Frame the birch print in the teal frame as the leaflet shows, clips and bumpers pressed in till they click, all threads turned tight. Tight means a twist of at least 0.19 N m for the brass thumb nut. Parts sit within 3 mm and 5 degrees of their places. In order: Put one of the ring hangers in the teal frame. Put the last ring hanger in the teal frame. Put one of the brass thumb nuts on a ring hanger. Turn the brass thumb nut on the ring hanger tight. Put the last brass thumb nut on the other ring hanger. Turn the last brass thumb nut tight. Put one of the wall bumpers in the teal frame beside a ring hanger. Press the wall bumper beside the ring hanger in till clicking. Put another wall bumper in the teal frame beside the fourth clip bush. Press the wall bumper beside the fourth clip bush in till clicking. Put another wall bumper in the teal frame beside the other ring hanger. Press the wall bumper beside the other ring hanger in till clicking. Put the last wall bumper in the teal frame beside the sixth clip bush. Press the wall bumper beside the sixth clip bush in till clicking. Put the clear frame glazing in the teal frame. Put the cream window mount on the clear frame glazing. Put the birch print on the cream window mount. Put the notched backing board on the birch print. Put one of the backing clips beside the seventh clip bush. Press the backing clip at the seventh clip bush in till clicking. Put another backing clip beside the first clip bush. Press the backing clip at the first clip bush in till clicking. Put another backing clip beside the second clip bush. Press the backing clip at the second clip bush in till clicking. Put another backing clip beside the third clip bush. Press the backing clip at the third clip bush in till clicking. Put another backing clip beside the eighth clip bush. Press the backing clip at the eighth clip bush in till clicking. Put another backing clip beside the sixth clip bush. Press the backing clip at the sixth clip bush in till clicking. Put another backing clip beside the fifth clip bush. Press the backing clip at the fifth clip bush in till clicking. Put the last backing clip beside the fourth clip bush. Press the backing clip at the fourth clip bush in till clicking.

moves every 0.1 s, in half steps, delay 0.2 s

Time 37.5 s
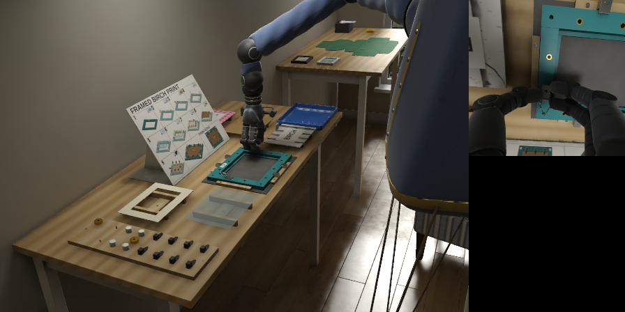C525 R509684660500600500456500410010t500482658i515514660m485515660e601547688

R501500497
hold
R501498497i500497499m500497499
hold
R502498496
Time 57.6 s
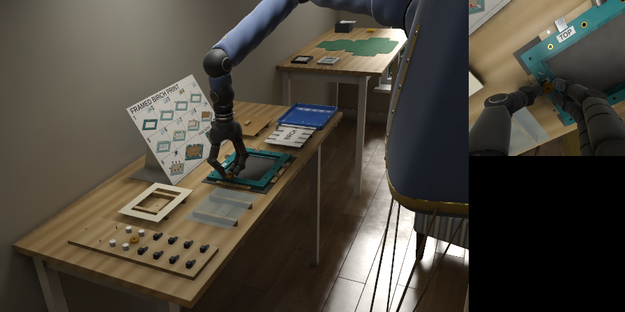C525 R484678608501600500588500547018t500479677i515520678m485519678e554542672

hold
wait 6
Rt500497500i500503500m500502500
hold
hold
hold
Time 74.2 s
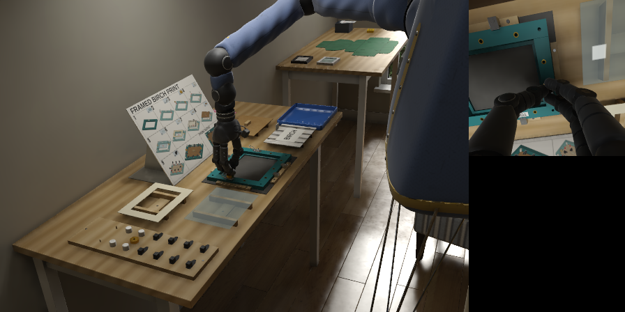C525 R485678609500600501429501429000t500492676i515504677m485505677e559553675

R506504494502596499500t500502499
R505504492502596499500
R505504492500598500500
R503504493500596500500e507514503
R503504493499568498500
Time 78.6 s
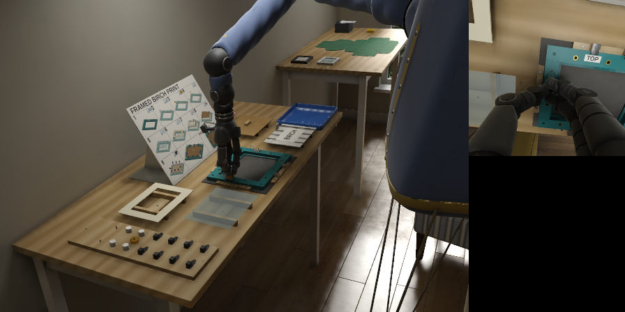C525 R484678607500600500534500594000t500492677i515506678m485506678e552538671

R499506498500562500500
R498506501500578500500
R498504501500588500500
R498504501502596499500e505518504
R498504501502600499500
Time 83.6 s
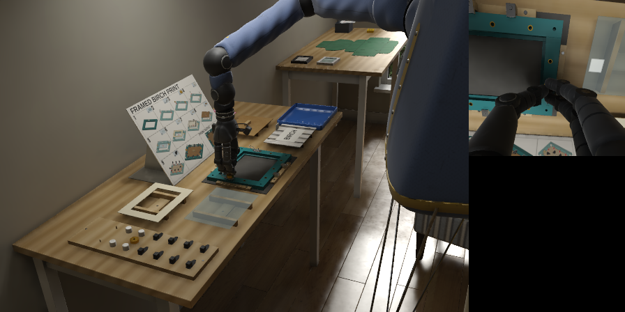C525 R485678609501600500465500406000t500492677i515505678m485506678e560554675

R498500497500406500500t500501499e488490496
R497496495498406501500
R498496494498406501500m500499500
R498496494500406500500e490488495
R498498494500404500500
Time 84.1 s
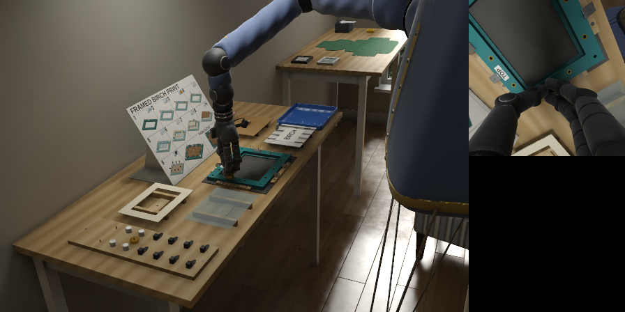C525 R484678609501600500551499414000t500492676i515506678m485506678e558550674

R498496494498404501500e496486498
R501498494498402501500
R503496493498402501500e496486498
R503496493500402500500
R502496492500402500500
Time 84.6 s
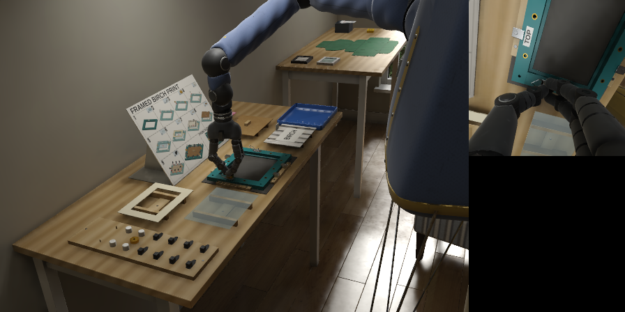C525 R483678608501600500599499488000t500492676i515506678m485506678e555547673

R503498493498402501500e495490496
R504496495498402501500
R507496496498402501500e499484498
R507500496498406501500e494486494
R502502496500440500500
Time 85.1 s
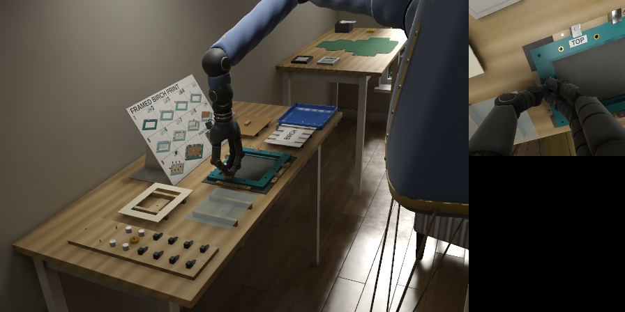C525 R484678607501600500569499572000t500492676i515506678m485506678e553542672

R502506496500482500500
R501506497500534500500
R499506498500576500500
R497506499500596500500m500499500e505522504
R497506499502600499500
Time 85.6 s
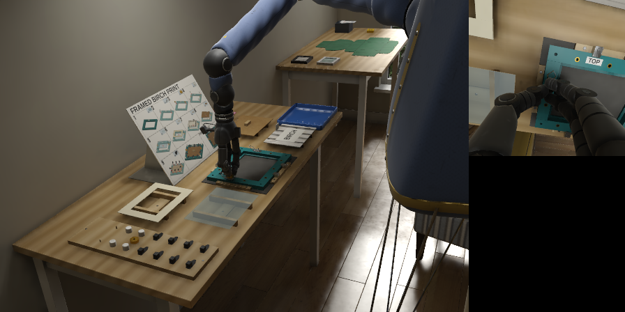C525 R484678607501600500540500592000t500492676i515505677m485506678e552540671

R497506499503600501500t500502499m500499500
R500506500501602502500
R501506502501602502500
R501506502500602500500
R501506502500600500500
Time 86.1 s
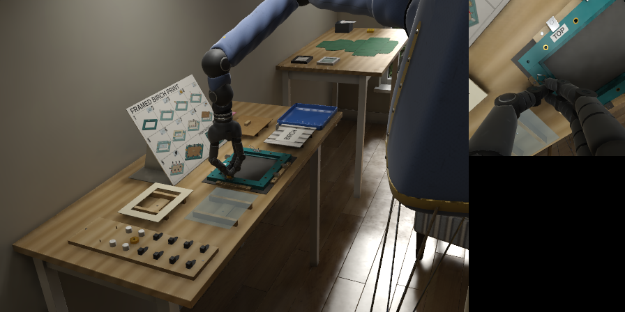C525 R483679608501600500597499525000t500492676i515505677m485506678e554545673

R501506502502600499500e505512504
R503506501502600499500
R503506501503598501500
R503506501503596501500
R504506500503598501500
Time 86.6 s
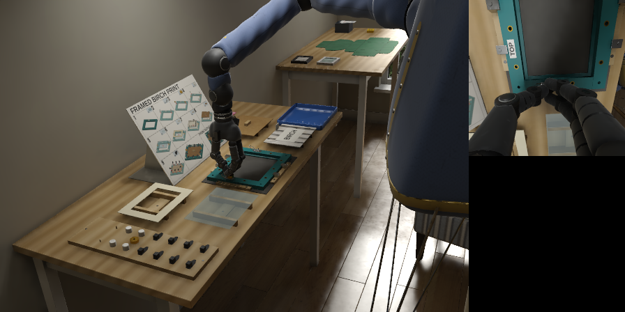C525 R484679609501600500578499437000t500492676i515505677m485506677e557549674

R504506500501598502500e507512503
R504506500500596500500
R504504500502596499500
R505504497502598499500e507516503
R505506497502598499500
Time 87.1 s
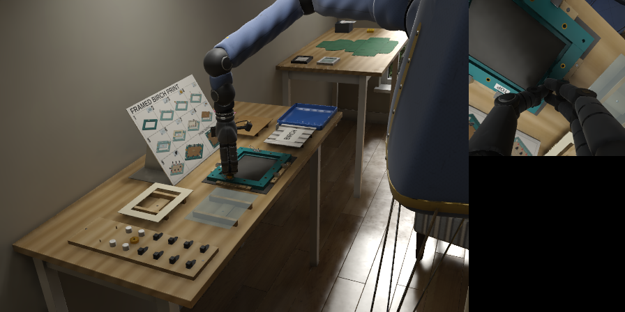C525 R485679609500600500500500400000t500492676i515504677m485505677e559553675

R505504497502598499500
R507504496502598499500e510516505
R507506496502598499500e507516503
R507506496502596499500e507516503
R506504494502596499500e507516503
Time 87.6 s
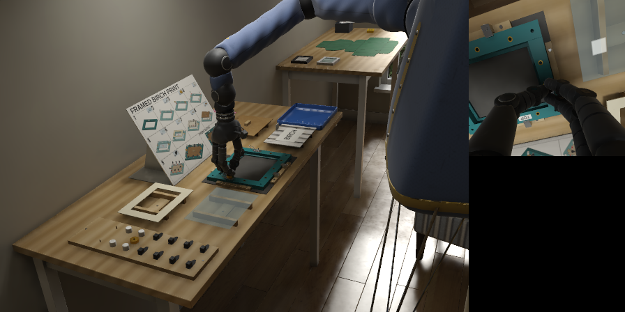C525 R485679609501600500422500438000t500492676i515504677m485505677e560556675

R505506492502598499500e507518503
R505506492500598500500e506518501
R505506492500594500500
R503506493500564500500
R503506493499526498500
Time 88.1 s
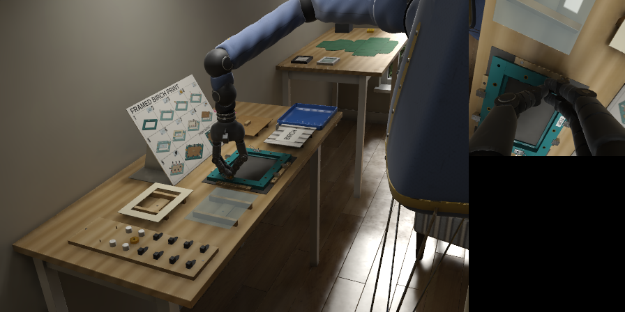C525 R486679608500600500402500522000t500492676i515504677m485505677e561559676

R504506495499508498500
hold
hold
hold
hold
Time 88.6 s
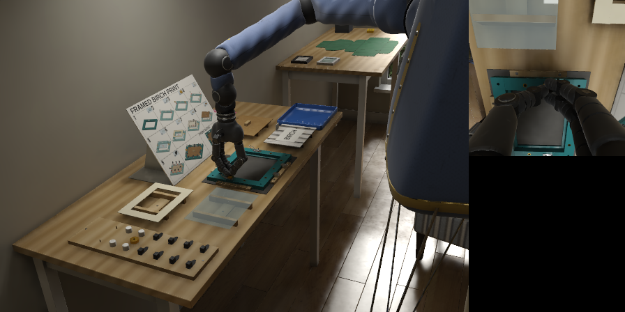C525 R486679608500600500413500549000t500492676i515505677m485505677e561561676

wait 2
R503500493e496496498
R504494495500496500500e493482497
R502494496500470500500e494474499
R503496501500442500500
R503496501498428501500e500486500
R504496502498420501500
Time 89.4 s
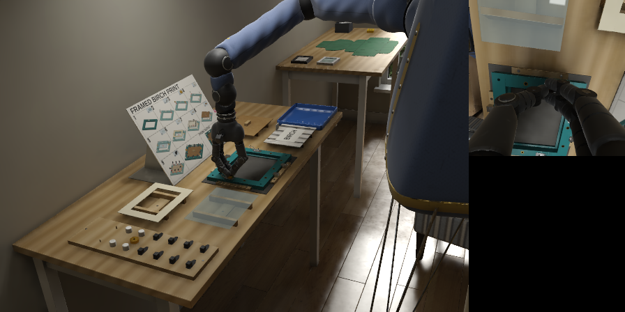C525 R486678608501600501406500534000t500492676i515505678m485506678e560557675

R502496503500412500500
R499496503500408500500e496490498
R498498501499406498500
R498498501500406500500e494488499
R500500500498406501500
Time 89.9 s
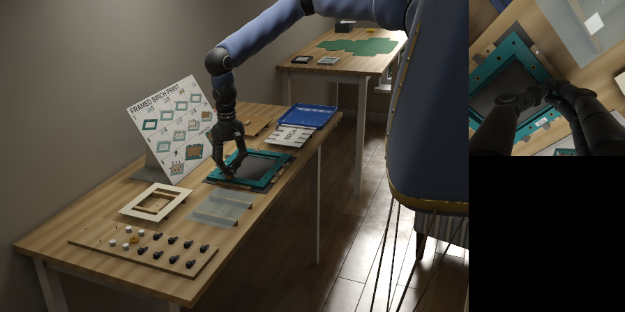C525 R486678609500600500410500456000t500492676i515505678m485506678e560553675

R497496499498404501500e497490499
R497496499500406500500
R496498498500406500500
R496498498500406500500e493490497
R496496498500408500500
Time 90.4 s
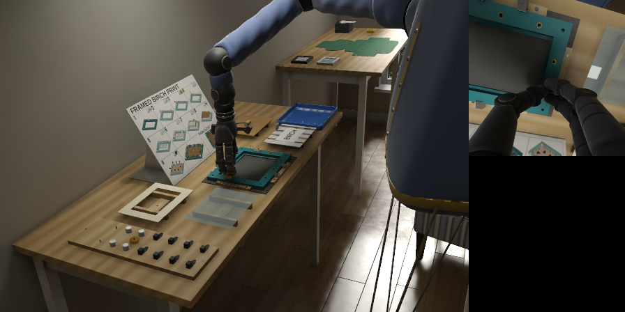C525 R485678609501600500478500402000t500492676i515505678m485505678e558550675

R498496497498410501500
R500498496498412501500
R500496496500410500500
R498496494500408500500
R497496492498406501500
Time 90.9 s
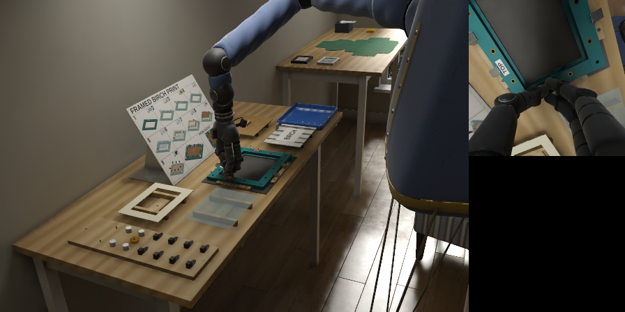C525 R484678609501600500560500420000t500492676i515505678m485505678e557547674

R498498494498404501500e491486494
R501498494500402500500
R502496492500402500500
R502496492498402501500e496484498
R503498493498402501500
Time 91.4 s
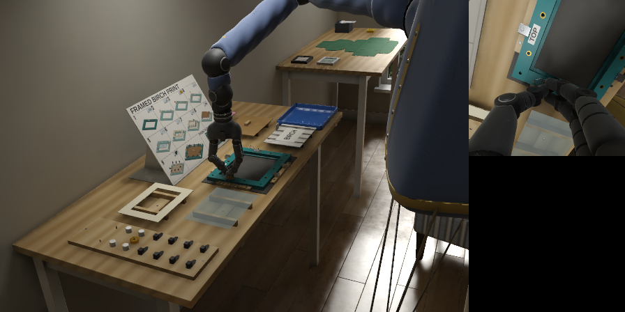C525 R483678608501600500600499499000t500492676i515505678m485505678e554544672

R504498495500402500500
R506496494500402500500e496484498
R506496494498402501500e494482494
R506498494498408501500e494486494
R505502497500442500500e495490496
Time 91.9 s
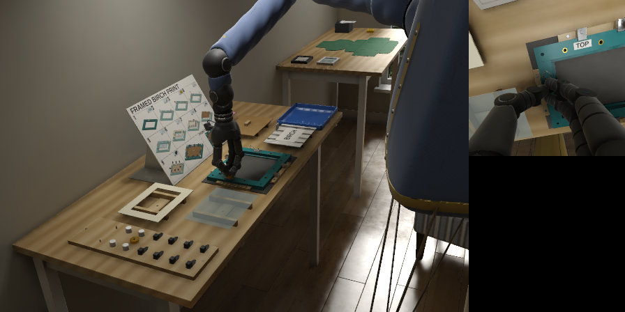C525 R484678607501600500561499579000t500492676i515505678m485505678e552539671

R503506498500486500500e495494496
R499506498500538500500
R497506499500580500500e502520503
R498506501500598500500
R498506501500602500500
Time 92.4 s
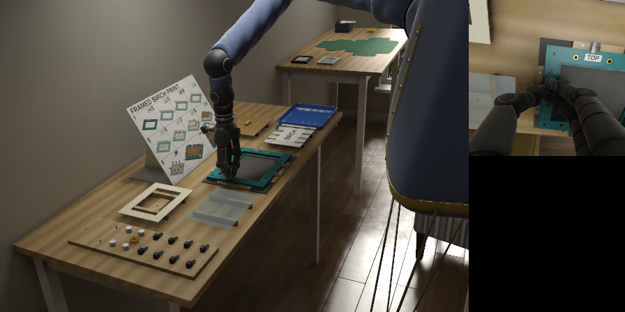C525 R484679607500600500548499588000t500492676i515505677m485505677e550536670

R498506501502602499500e506526506
R498506501502600499500
R500506500502600499500
R501506502501602502500e513524508
R501506502501602502500
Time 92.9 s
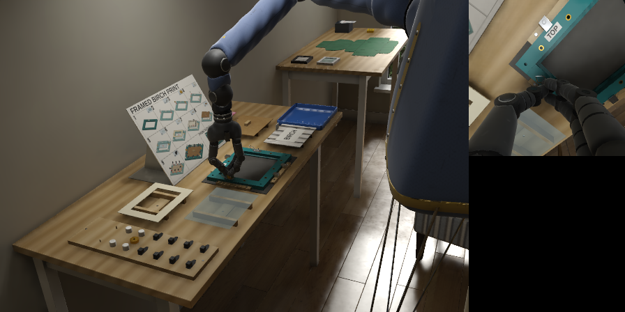C525 R483679608501600500599499514000t500492676i515504677m485505677e552541671

R503506501502600499500
R503506501502600499500
R504506500503602501500e510520505
R504506500503600501500
R504506500500598500500
